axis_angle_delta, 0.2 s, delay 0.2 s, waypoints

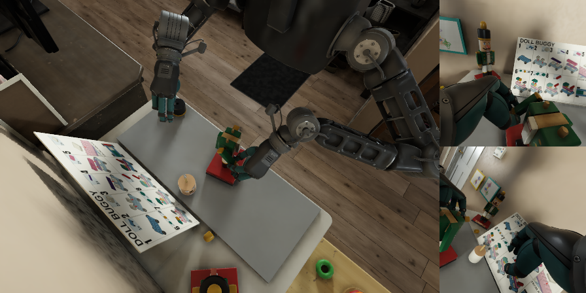R 492 -70 234, 32 13 -94, 76 56 33, 27, tips 15 26 124, 23 67 126, 6 68 125, -10 41 66. L 454 146 145, 20 -59 -78, -93 -35 3, 13, tips 15 -30 124, 25 -57 126, 6 -59 125, -10 -43 55. Base. Camera 716 308 817, -36 -31 -88, -67 74 2

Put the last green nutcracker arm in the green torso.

right position: 0.0 0.0 0.0; gripper: 2.7; thumb: 0.0 0.0 0.0; middle: 0.1 0.1 0.0; ring: 0.0 0.0 0.0
left position: -0.5 -0.1 0.0; rotation: -0.98 0.13 0.18 0.2; gripper: 0.0; thumb: 0.3 -1.9 -0.6; index: -0.3 1.1 -0.4; middle: 0.0 0.7 -0.3; ring: 0.0 0.1 0.1
base: -0.1 0.0 0.0
